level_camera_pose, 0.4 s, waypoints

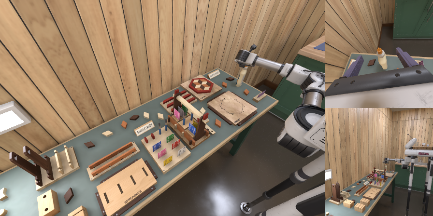R 567 592 989, 52 57 64, 78 -1 -63, 94. Base. Camera 809, -3 72 69, 100 4 0
R642648497552557564578499437094 B500500500

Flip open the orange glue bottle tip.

R646653503554557562576499435050
